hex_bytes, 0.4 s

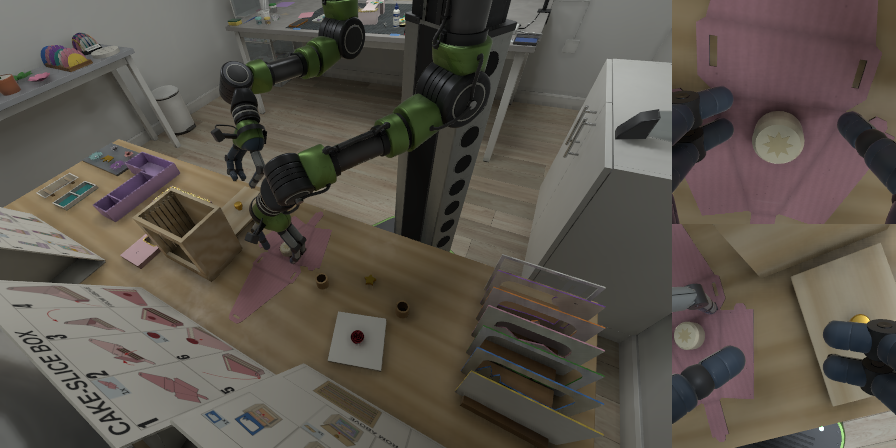R -275 464 577, -27 86 -44, -73 13 68, 46, tips 0 -32 130, 12 31 131, -12 31 131. L -192 564 440, -3 100 -8, -89 1 45, 68, tips 0 45 145, 12 -40 144, -12 -41 144. Base. Camera 593, -8 74 67, 99 10 0

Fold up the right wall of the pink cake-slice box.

79C7748CA800800800A1E80080080080080080080080080099B8198687ED67C8A56CF8008008008007CC8158007D0812800800800
